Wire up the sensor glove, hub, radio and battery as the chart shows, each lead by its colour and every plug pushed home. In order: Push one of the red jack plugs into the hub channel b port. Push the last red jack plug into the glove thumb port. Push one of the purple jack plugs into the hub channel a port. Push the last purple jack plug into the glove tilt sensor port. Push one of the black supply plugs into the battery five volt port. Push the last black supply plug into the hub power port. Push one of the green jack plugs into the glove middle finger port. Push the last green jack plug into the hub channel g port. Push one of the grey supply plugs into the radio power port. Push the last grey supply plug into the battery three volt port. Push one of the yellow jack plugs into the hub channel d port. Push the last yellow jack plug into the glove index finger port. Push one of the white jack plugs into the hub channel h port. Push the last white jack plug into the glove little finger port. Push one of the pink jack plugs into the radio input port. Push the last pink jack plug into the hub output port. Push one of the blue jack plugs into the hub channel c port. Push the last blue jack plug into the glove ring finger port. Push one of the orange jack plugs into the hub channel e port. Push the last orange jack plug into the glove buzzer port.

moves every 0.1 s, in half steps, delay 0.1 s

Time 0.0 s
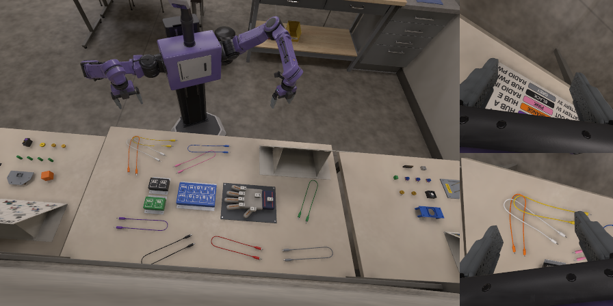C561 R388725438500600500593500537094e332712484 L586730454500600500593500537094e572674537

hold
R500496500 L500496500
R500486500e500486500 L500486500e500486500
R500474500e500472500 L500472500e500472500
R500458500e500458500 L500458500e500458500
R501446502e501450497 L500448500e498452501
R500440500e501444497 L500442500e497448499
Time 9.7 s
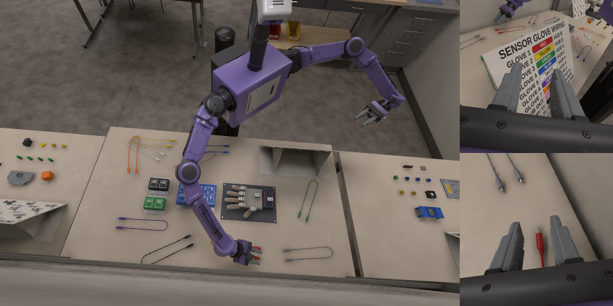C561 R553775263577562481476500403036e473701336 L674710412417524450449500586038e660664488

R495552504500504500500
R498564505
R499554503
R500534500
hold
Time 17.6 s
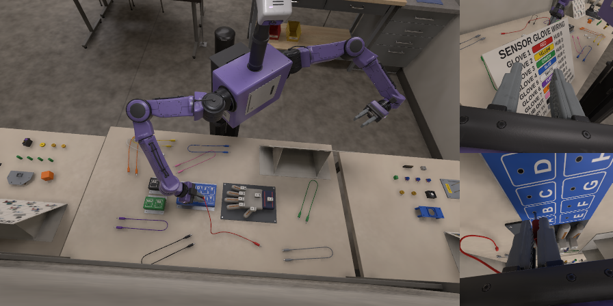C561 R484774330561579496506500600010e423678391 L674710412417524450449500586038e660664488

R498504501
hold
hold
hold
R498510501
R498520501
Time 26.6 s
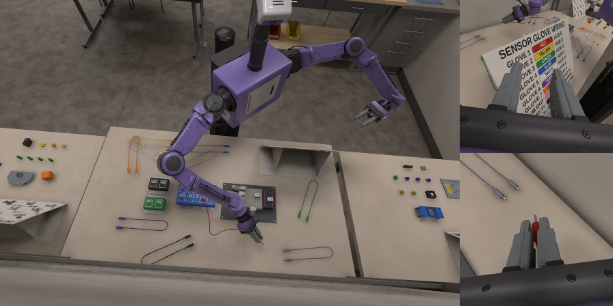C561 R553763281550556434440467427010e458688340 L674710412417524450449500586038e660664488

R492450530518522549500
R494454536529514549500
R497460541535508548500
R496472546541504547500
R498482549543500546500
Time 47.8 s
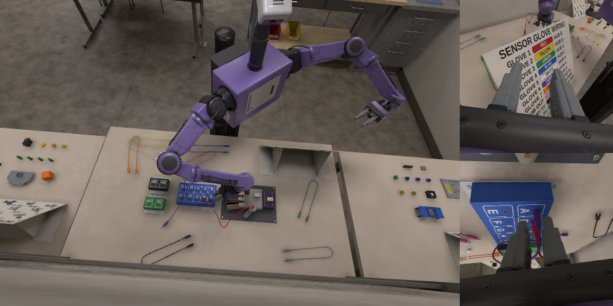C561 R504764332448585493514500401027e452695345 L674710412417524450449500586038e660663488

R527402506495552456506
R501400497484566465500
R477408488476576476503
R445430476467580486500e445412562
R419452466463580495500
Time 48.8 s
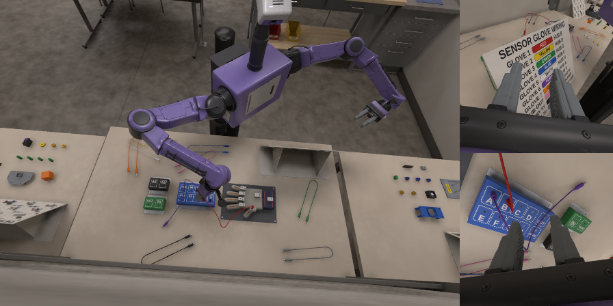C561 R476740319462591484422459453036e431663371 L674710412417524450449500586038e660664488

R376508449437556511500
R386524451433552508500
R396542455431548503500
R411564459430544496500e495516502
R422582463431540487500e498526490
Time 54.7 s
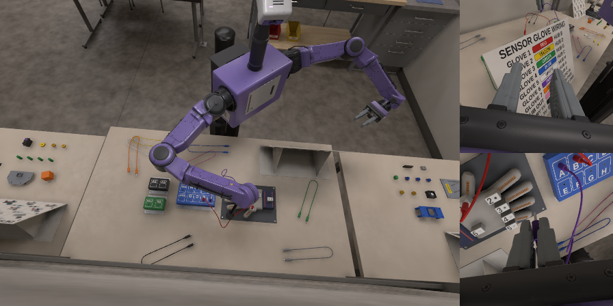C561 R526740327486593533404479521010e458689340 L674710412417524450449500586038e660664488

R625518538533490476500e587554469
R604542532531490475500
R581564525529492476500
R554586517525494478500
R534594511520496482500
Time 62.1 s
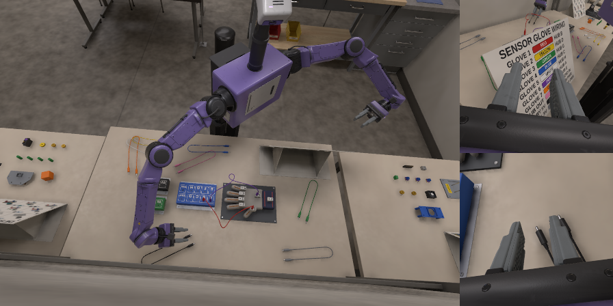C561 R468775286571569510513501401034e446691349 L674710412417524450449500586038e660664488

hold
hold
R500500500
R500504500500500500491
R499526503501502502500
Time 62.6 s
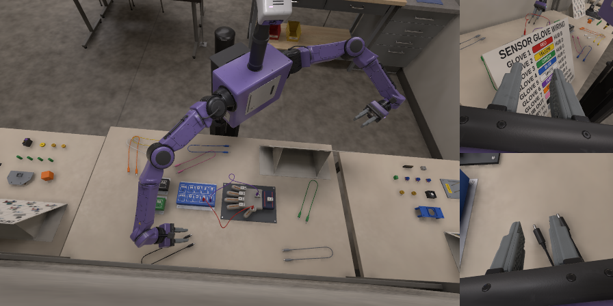C561 R468776286571570510514500401025e446691349 L674710412417524450449500586038e660664488

R500550504
R500562504
R501556502
R500534500
R502514499
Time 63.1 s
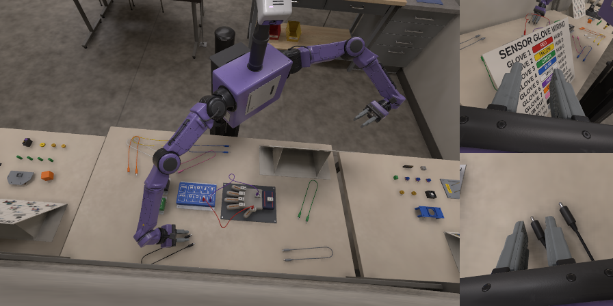C561 R468787287571570510513500401025e452700346 L674710412417524450449500586038e660664488

R500502500
hold
hold
R500502500500500500475
hold
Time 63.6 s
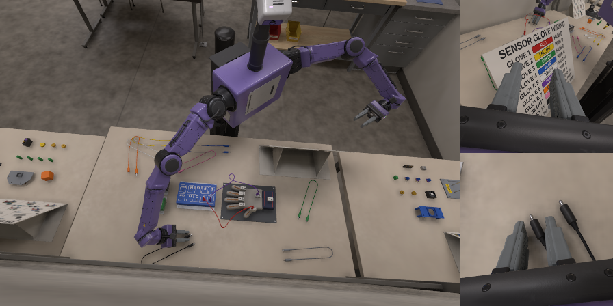C561 R468787287571570509513500401011e452700346 L674710412417524450449500586038e660664488

hold
hold
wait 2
R502492499
R500480500
R497458503502502504500
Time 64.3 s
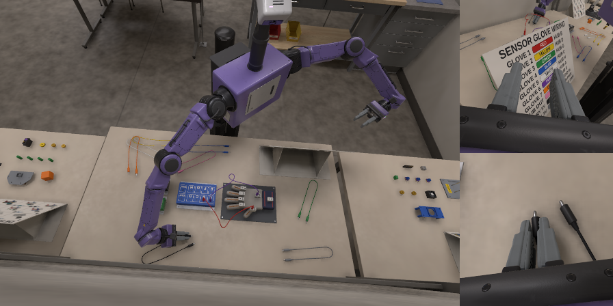C561 R468786287571570509513500401010e451699347 L674710412417524450449500586038e660664488

R493438510504502509500
R488422521507502521500
R482416532511502530500
R475416542514504540500e448404554 Le500500500
R471418548516504545500e460408553
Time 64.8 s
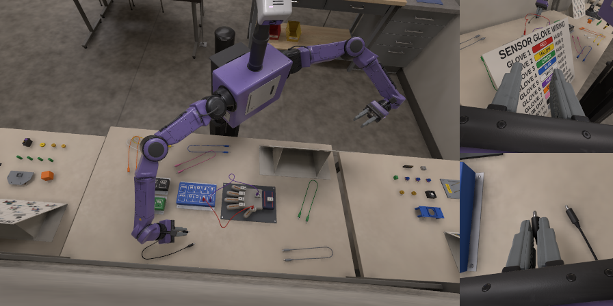C561 R464768293554583513509509401010e439679356 L674710412417524450449500586038e660664488

R466420551517506552500
R465424553515506553500
R462436561513508553500
R459450569513508553500
R456466577511508554500e506424537
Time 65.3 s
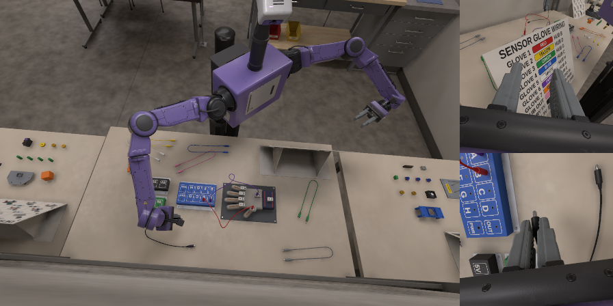C561 R457754305522596519498520402010e434660367 L674710412417524450449500586038e660663488

R449480582509508555500e512426532
R448490589507508554500e518430529
R445496593505510555500e520436526
R446498595503510556500e524440520
R446498595503508556500e529446511
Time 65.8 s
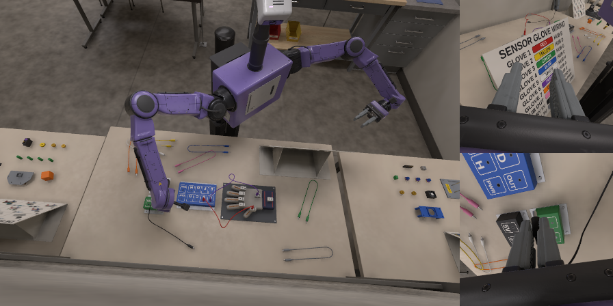C561 R444751327477595523481518404010e437644374 L674710412417524450449500586038e660663488

R446502590501508555500e530456499
R448512585501508555500e530470484
R454528573498508554500e526494460
R461546564496506550500
R469560547496504544500
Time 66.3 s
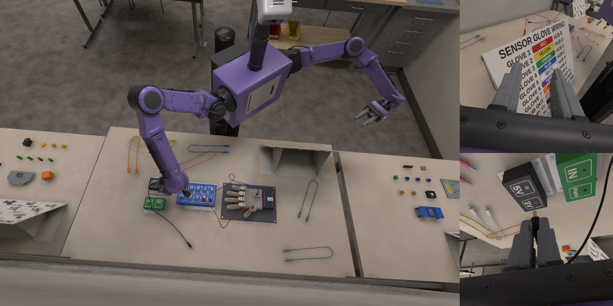C561 R434756344443579523470506405010e443640369 L674710412417524450449500586038e660663488

R476570535497502537500
R484570523496502526500
R491564515497502517500
R496548506
R500530504
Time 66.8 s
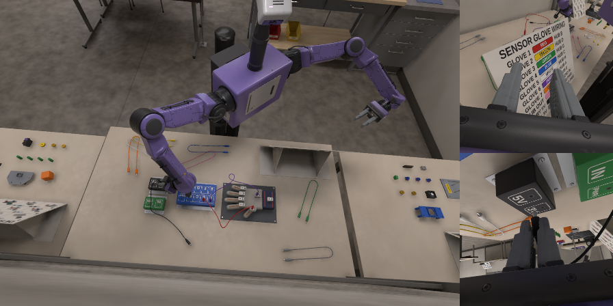C561 R431770348431569523468499405010e442655358 L674710412417524450449500586038e660663488

R499514503
hold
R500502500
hold
hold
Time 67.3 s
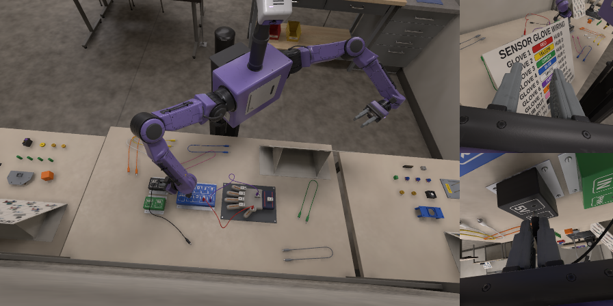C561 R431771348431569523468499405010e442657358 L674710412417524450449500586038e660663488

R497504499
R496508500
R496510502
R498510501
R500510500e505506491
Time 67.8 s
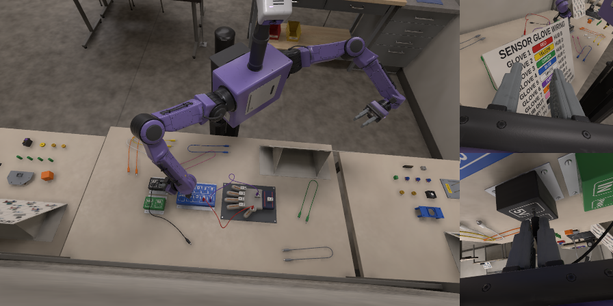C561 R430773348431569523468499405010e442658357 L674710412417524450449500586038e660663488

R500508500
R502506499
hold
hold
hold
R499508498
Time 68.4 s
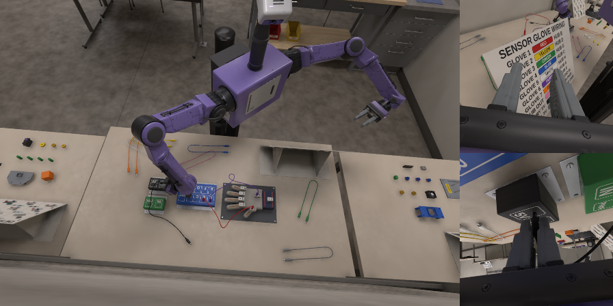C561 R430774348431569523468499405010e442659356 L674710412417524450449500586038e660663488

R499514498
R499520498
R499524498
hold
hold
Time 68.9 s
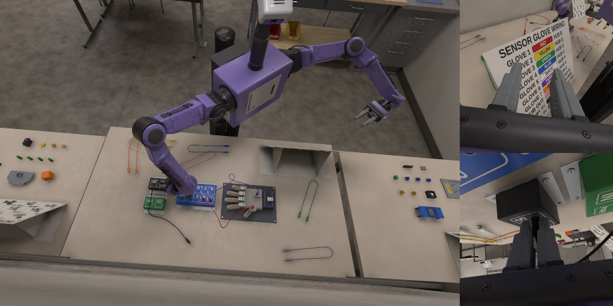C561 R430776348430568523468499405010e442662355 L675710412417524450449500586038e660663488

hold
R499504498
R499498498
R500496500
hold
hold
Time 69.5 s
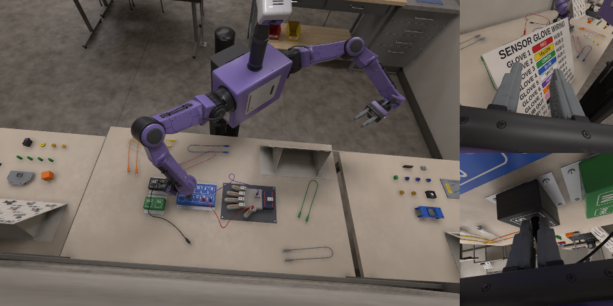C561 R430776348432569523468500405010e442660356 L674709412417524450449500586038e660663488

hold
R500498500
R500500500501500502510
R500500500501500502509
hold
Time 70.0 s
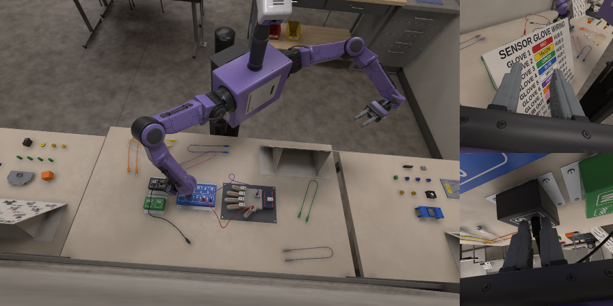C561 R430776348431569523468500405019e442661356 L674710412417524450449500586038e660663488

R500500500
R502500499
R505494498
R514484496
R525468491
R536454488500500500503
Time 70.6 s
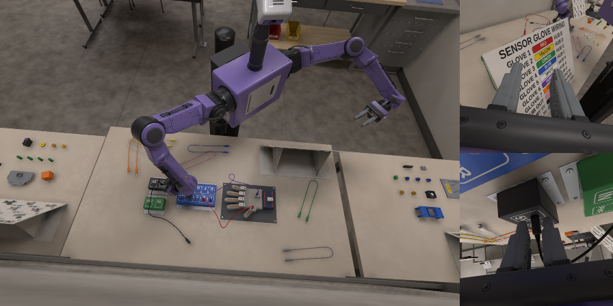C561 R432773348431569523468500405019e442659356 L674710412417524450449500586038e660663488

R547442483498500496500
R551436477496500495506e509454516
R549436471489500490500e509448525
R543442463484500485506e502448534
R536456453479502477500e493454547
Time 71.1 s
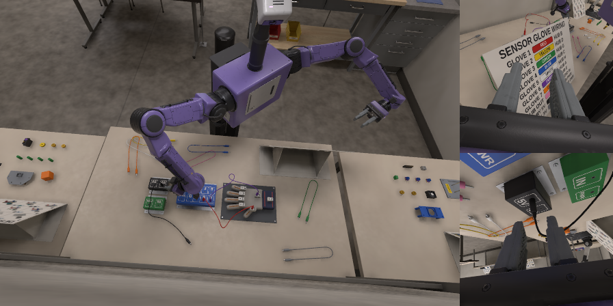C561 R443759342435574518469496405034e443648361 L674710412417524450449500586038e660663488

R531470442473504470500e487466550
R528484430468504464500
R528492421467504460500
R529500419467504460500
R530502416468506459500
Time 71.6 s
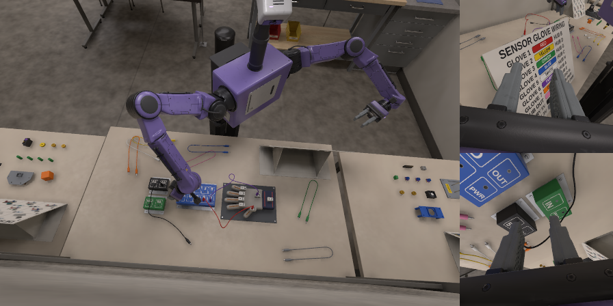C561 R451755324461592498462482409034e438645373 L674710412417524450449500586038e660663488

R530504416469506457500e474522529
R532502415469506457500e476524524
R532502415469506457500e476530520
R532502415471506456500e476538515
R530502416472506453500e478542510
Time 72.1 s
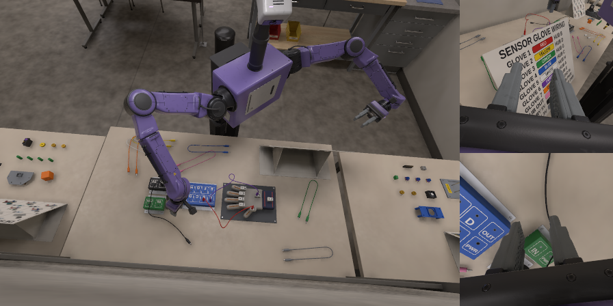C561 R458756305494597477450477416034e433651377 L674710412417524450449500586038e660663488

R529504419474506452500
R529512423477506453500
R528522430477506453500
R527534439479504453500
R524546447478504451500
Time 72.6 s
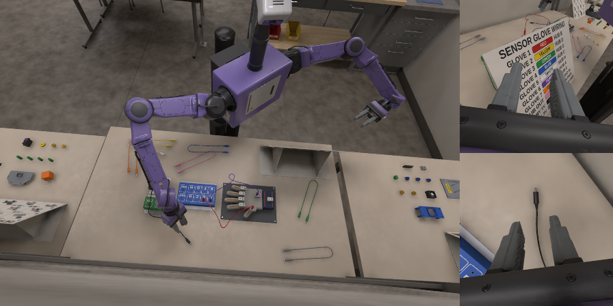C561 R465760289528587460439484423034e428664377 L674710412417524450449500586038e660664488

R519556454480504450500
R516560462480504452500e493604499 Le500500500
R513558470484504455500
R512552479485502461500
R510540489489500470500
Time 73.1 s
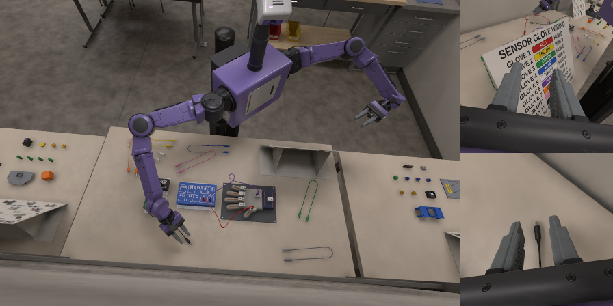C561 R468772281552569449433496426034e427687378 L674710412417524450449500586038e660663488

R510528498494500481500e506566517
R505514502498500490500e504540509
R503506501498500496500e501516508
hold
hold
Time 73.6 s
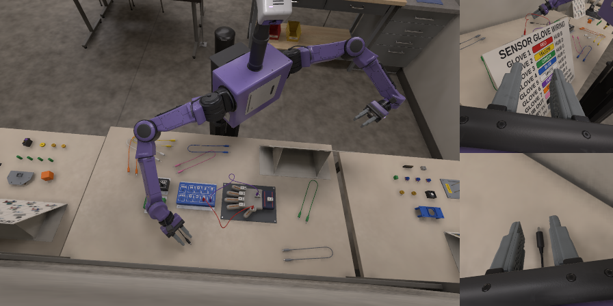C561 R469775280558562447433500426034e427696379 L674710412417524450449500586038e660663488

hold
R501528502500502500490e505524502
R503552503500504500500e512544501
R503564503
R503554501
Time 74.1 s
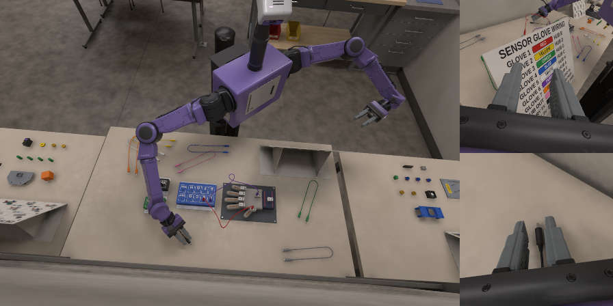C561 R470782281557562446432500427024e429702379 L674710412417524450449500586038e660664488

R500536500
hold
hold
hold
hold
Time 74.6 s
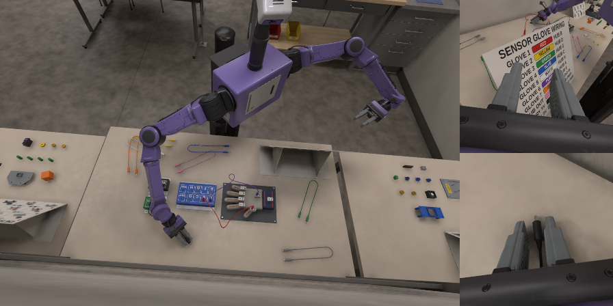C561 R470786281557562446432500427024e431705379 L674710412417524450449500586038e660663488

R500504500500500500476
hold
hold
hold
hold
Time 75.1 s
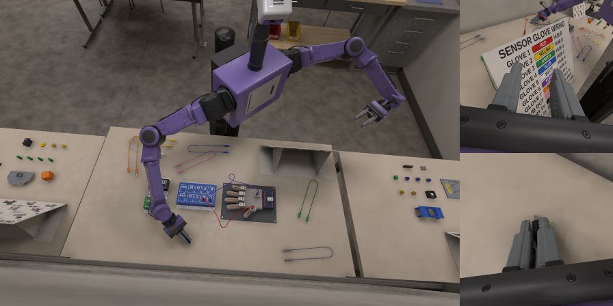C561 R470786281558561446432500427010e431705379 L674710412417524450449500586038e660664488

hold
R497494499
R497482499503500501500
R497460503506502499500
R498442510513502499500
R496428521524504496500
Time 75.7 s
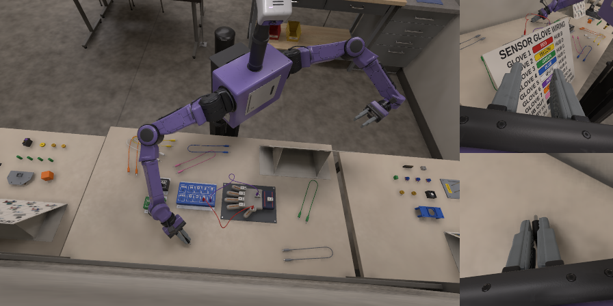C561 R469781281557563448431502428010e428699380 L674710412417524450449500586038e660664488

R497424532537506494500
R497426541549510496500
R495428548556514497500e495406494 Le500500500
R494430551560516497500
R494430555562518501500
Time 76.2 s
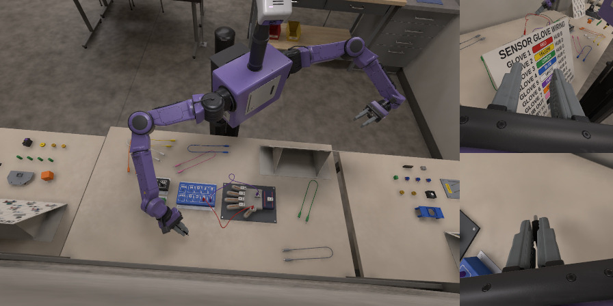C561 R468764291555577468425529440010e426679380 L674710412417524450449500586038e660664488

R491434559563518502500
R489440562562520505500
R486454570561520508500
R483468578560522512500e508454499
R481482585559522515500
